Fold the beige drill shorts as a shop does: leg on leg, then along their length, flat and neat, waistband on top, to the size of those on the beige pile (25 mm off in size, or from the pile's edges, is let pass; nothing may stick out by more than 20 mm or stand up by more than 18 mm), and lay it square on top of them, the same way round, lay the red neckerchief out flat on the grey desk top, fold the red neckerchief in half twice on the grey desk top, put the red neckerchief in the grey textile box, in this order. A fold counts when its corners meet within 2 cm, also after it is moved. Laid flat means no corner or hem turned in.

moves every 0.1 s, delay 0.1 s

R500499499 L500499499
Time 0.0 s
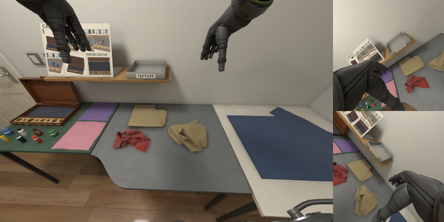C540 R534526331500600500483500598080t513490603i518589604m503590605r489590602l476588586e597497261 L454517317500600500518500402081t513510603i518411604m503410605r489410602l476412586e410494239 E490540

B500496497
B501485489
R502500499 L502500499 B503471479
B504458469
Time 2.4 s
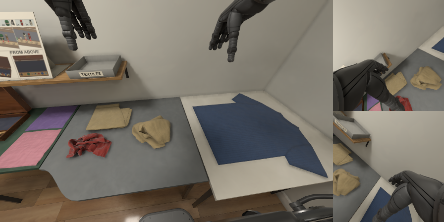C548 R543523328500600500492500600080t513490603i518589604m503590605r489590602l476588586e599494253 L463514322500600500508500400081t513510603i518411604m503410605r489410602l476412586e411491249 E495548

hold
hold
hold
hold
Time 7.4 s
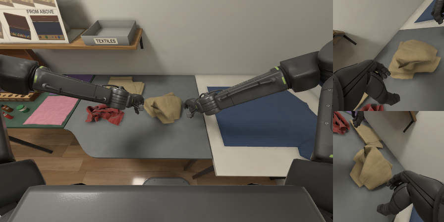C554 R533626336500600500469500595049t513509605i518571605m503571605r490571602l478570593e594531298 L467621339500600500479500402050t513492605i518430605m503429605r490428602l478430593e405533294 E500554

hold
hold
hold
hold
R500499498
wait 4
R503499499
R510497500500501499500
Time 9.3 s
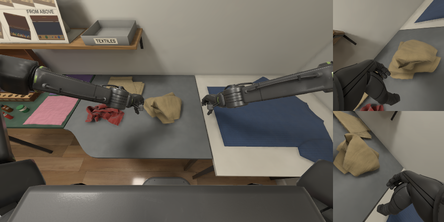C554 R558619336499600495482505598049t513509605i518571605m503571605r490571602l478570593e608523282 L467621339500600500479500402050t513492605i518430605m503429605r490428602l478430593e404533294 E500554

R543477482499513519500e534499441
R534479482502513523500e534511439
R527483484504513526500e534526439
R522492487505514525500e530539444
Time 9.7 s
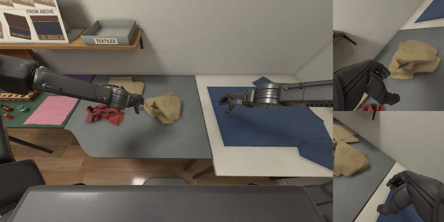C554 R575610330473596497499503600049t513509605i518571605m503571605r490571602l478570593e624524256 L467621339500600500479500402050t513492605i518430605m503429605r490428602l478430593e404533295 E500554

R519505490504515522500e525552453
R514522493501515518500e520563463
R504538496496514513500e513574479
R489550499492510509500e506579495
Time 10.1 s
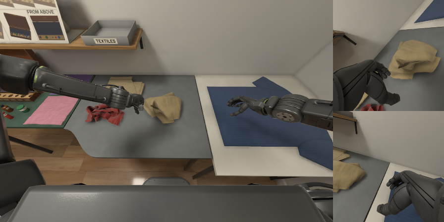C554 R580611328451587507515500599049t513509605i518571605m503571605r490571602l478570593e630538243 L467621340500600500479500402050t513492605i518430605m503429605r490428602l478430593e404533295 E500554

R470555504490505505500e497579512
R451552508490500502500e488574529
R436545512491495498500e480564544
R428536513493490495500e474550554
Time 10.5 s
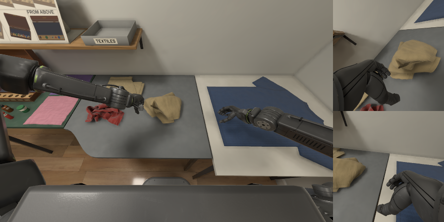C554 R569631329443582501522514597049t513509605i518571605m503571605r490571602l478570593e628571249 L467621340500600500479500402050t513492605i518430605m503429605r490428602l478430593e404532295 E500554

R425526514495487491500e469535562
R428517514498485487500e465523565
R434509514501484483500e462511565
R443503513504484481500e462498562
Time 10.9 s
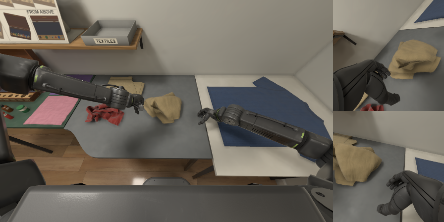C554 R544641334454588488508518598049t513509605i518571605m503571605r490571602l478570593e617581271 L467621339500600500479500402050t513492605i518430605m503429605r490428602l478430593e405532295 E500554

R453499514507486480500e462489557
R464496514509487480500e464483550
R473493514510489481500e467480542
R481492513509491482500e471480534
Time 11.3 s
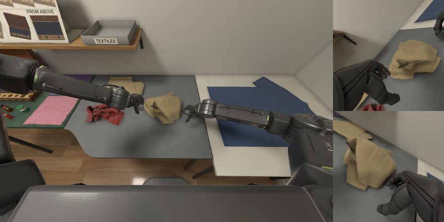C554 R530642339476596488496511599049t513509605i518571605m503571605r490571602l478570593e607578285 L467621339500600500479500402050t513492605i518430605m503429605r490428602l478430593e405532295 E500554

R487491512509493485500e475481527
R491492510507495488500e480484520
R494493507506497492500e486487514
R497496504503498495500e491493508
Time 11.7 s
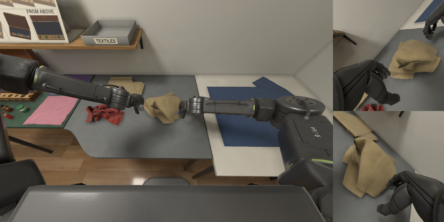C554 R526639344496600497488502599049t513509605i518571605m503571605r490571602l478570593e598571296 L467621339500600500479500402050t513492605i518430605m503429605r490428602l478430593e405532295 E500554

hold
hold
hold
R497512504501501500500
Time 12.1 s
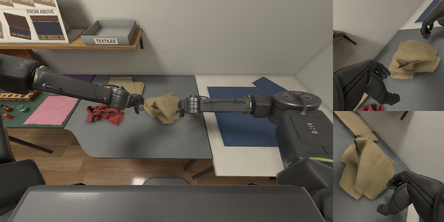C554 R525638345500600500486500599049t513509605i518571605m503571605r490571602l478570593e596570298 L467621339500600500479500402050t513492605i518430605m503429605r490428602l478430593e405532295 E500554

R493526510501503500500
R490536513501504500500
R489535513500504500500
R492524509
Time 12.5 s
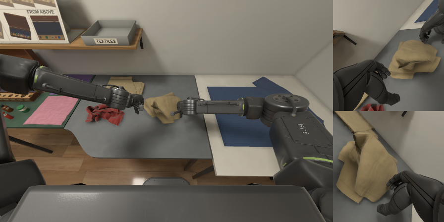C554 R523646348500600500489500599049t513509605i518571605m503571605r490571602l478570593e592574299 L467621339500600500479500402050t513492605i518430605m503429605r490428602l478430593e405532295 E500554

R496512504
hold
hold
hold
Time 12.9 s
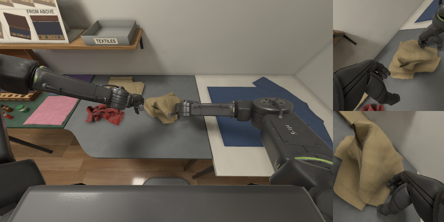C554 R521652351500600500491500600049t513509605i518571605m503571605r490571602l478570593e588578300 L467621339500600500479500402050t513492605i518430605m503429605r490428602l478430593e405532295 E500554

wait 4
R501502499
R501504499
R500506499e497501501
R500507499e497501501
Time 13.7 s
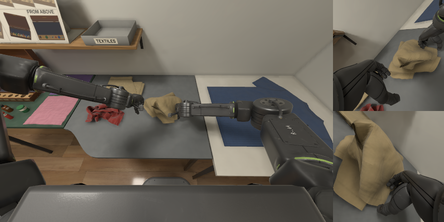C554 R521653351500600500491500600049t513509605i518571605m503571605r490571602l478570593e588579299 L467621339500600500479500402050t513492605i518430605m503429605r490428602l478430593e405532295 E500554

R500507499
R500507499
R500506499
R500507499
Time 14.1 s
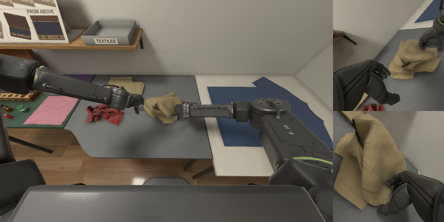C554 R521655351500600500491500600049t513509605i518571605m503571605r490571602l478570593e587580300 L467621339500600500479500402050t513492605i518430605m503429605r490428602l478430593e405532295 E500554

R500507499
R500508499
R500500499500500500500
Ri501501500
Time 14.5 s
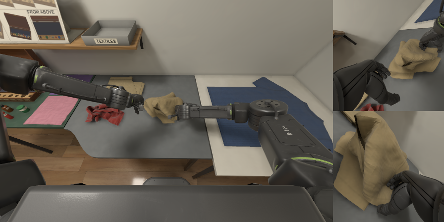C554 R521657351500600501491499600049t513509605i517570605m503571605r490571602l478570593e586581300 L467621340500600500479500402050t513492605i518430605m503429605r490428602l478430593e405532295 E500554

hold
hold
R500500499
hold
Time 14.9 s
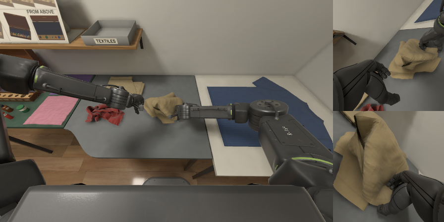C554 R521656351500600501491499600049t513508605i518570605m503571605r490571602l478570593e587581299 L467621339500600500479500402050t513492605i518430605m503429605r490428602l478430593e405532295 E500554

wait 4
Ri501502501
R500501499
hold
R501502499
Ri500501500
R500502499
R500502499
hold
hold
Ri500502499
Rt500503500i500498500m500497500r500497500
Rt500504500i500495500m500495500r500495500l499501499
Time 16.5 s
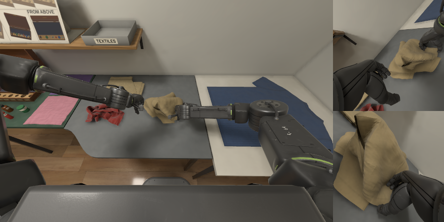C554 R521656351500600501491499600049t513509605i518571605m503571605r490571602l478570593e587581299 L467621340500600500479500402050t513492605i518430605m503429605r490428602l478430593e405532295 E500554

Rt500504500i500494500m500495500r500495500l499501499
Rt500504500m500495500r500495500l499501499
R500502498t500504500i500495500m500495500r500495500l500502498
Rt500504500i500495500m500495500r500495500
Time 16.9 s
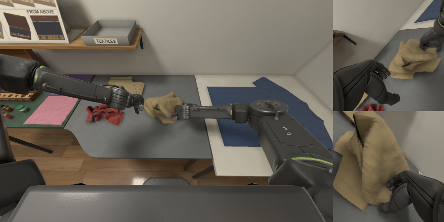C554 R521657351500600501491499600039t513513605i518566605m503565605r490565602l477568593e587581299 L467621339500600500479500402050t513492605i518430605m503429605r490428602l478430593e405532295 E500554

Rt500505500m500495500r500495500l500506498
R500502499t499505500i500496500m500495500r500495500
Rt499505500i500496501m500494500r500495500
Rt500505499i500496500m500494499r500495500
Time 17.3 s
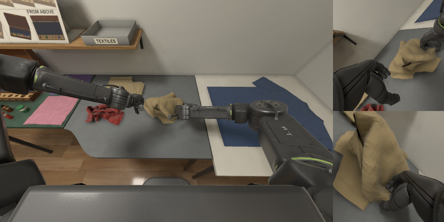C554 R521657351500600501491499600029t513518605i517561605m504559606r490558602l477575591e587581299 L467621339500600500479500402050t513492605i518430605m503429605r490428602l478430593e405532295 E500554

Rt500506500i500495500m500494500r500495500
R500502498i500494500m500495500r500495500
Rt500504500i500495500m500495500r500494500
Rt500506500i500494500m500494500r500494500
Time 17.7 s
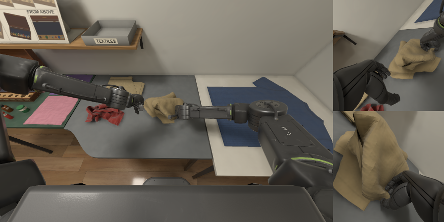C554 R521657351500600501491499600019t513523605i517556606m504553606r490552602l477575591e587581299 L467621339500600500479500402050t513492605i518430605m503429605r490428602l478430593e405532295 E500554

R501502498i500493499m500494499r500494500
Rt500507499i500493499m500493499r500494500
Rt500508499i500493499m500493499r500494500
Rr500494500
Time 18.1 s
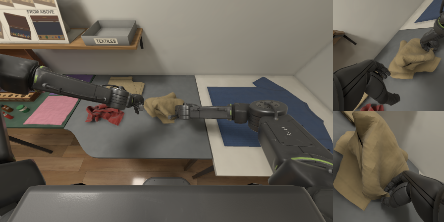C554 R521657351500600501491499600008t513528605i517550605m503547606r490544603l477575591e587581299 L467621339500600500479500402050t513492605i518430605m503429605r490428602l478430593e405532295 E500554

Rt500507499i500495500m500494499r500494499
R500503499i500495500m500494499
Rt500502499i500494500m500498499
R500502498i500493499
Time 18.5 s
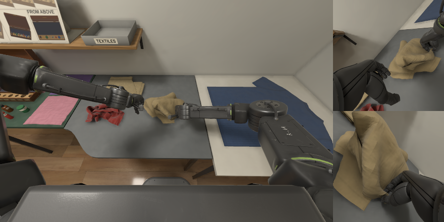C554 R521657351500600501491499600004t513529605i517547606m503545606r490538602l477575591e587581299 L467621339500600500479500402050t513492605i518430605m503429605r490428602l478430593e405532295 E500554

Ri500492498
R501502498t501512496m500496498l500498500
Rt503525490i499487494m501493497l500498501
Rt505535482i498482491m501489495l500497501
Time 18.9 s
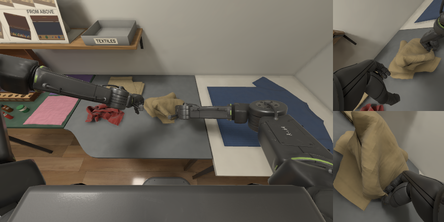C554 R521657351500600501491499600001t512530605i518544606m503544605r490538602l477574592e587581299 L467621339500600500479500402050t513492605i518430605m503429605r490428602l478430593e405532295 E500554

R500502498t505535480i497480489
Ri497480490m501489494l500499500
hold
Rt505534481
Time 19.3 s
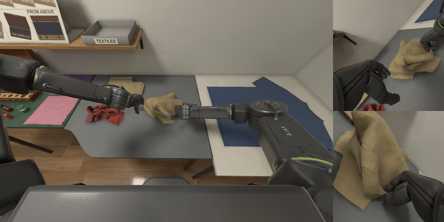C554 R521657351500600501491499600000t513532604i518544606m506545606r490538602l477572592e587581299 L467621339500600500479500402050t513492605i518430605m503429605r490428602l478430593e405532295 E500554

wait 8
R500502499
hold
hold
hold
hold
hold
hold
hold
R501491499
R502480499
R503470499
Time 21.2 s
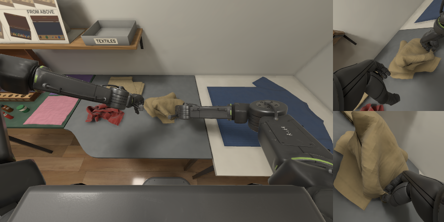C554 R521657351500600500491500600000t513532604i518545606m507545606r490538602l477572592e587581299 L467621340500600500479500402050t513492605i518430605m503429605r490428602l478430593e405532295 E500554

R504465499
R505461499e511478502
R507460499e512477501
R508459499500499501500e513475500
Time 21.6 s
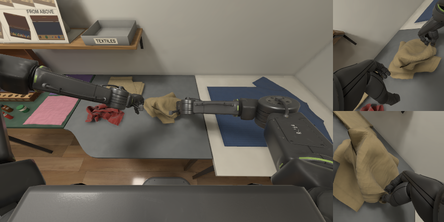C554 R523643351500600501491499600000t513532604i518545606m507545606r490538602l477572592e592573299 L467621339500600500479500402050t513492605i518430605m503429605r490428602l478430593e405532295 E500554

R510458498501499501500
R511456498502498500500
R513456498502497500500
R515456498503496500500
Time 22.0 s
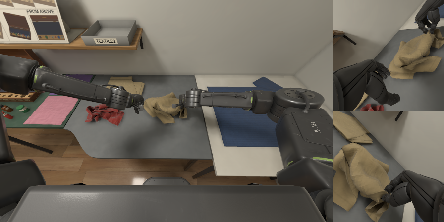C554 R525631350499600502490498599000t513532604i518545606m507545606r490538602l477572592e596567298 L467621339500600500479500402050t513492605i518430605m503429605r490428602l478430593e405532294 E500554

R517457497503496501500
R518457497504495501500e523476485
R520458496505495501500
R520459496506494501500
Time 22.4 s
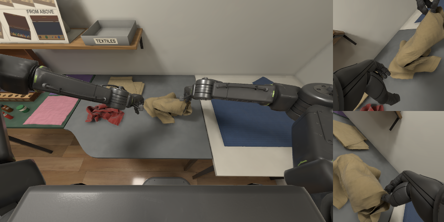C554 R531615350499600506485494599000t513532604i518545606m508545606r490538602l477572592e604559294 L467621339500600500479500402050t513492605i518430605m503429605r490428602l478430593e405532294 E500554

R521462496506494501500
R521464497505494501500
R521466497505494501500
R520469497505495501500
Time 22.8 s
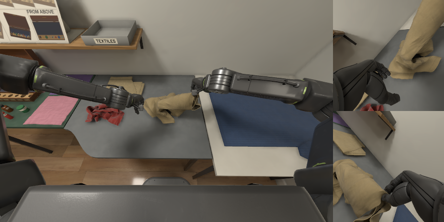C554 R539600349496599513477486596000t513532604i518545606m508545606r490538602l477572592e614552284 L467621339500600500479500402050t513492605i518430605m503429605r490428602l478430593e405532295 E500554

R518472497506495501500
R512482497
R506490498
hold
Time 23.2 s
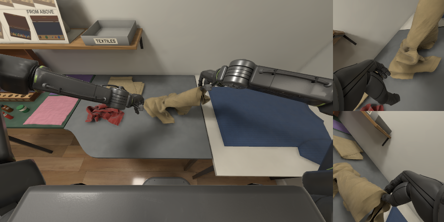C554 R544592349495598519472480594000t513532604i518545606m508545606r490538602l477572592e618550279 L467621339500600500479500402050t513492605i518430605m503429605r490428602l478430593e405532295 E500554

hold
hold
hold
hold
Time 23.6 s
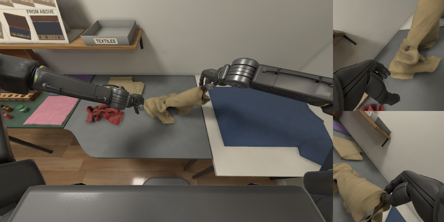C554 R545591349494598519472480594000t513532604i518545606m508545606r490538602l477572592e619550278 L467621339500600500479500402050t513492605i518430605m503429605r490428602l478430593e405532295 E500554

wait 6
L496499499
L488498499501500501500
L477498499502500503500
L465497498502499504500
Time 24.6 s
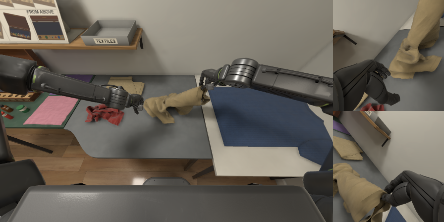C554 R545591349494598519472480594000t513532604i518545606m508545606r490538602l477572592e618550278 L466621339500600500479500402050t513492605i518430605m503429605r490428602l478430593e403532294 E500554

L454496495502499505500e478492476
L446496491502499506500e473492469
L442498485502499506500e469495462
L441501478e465501454
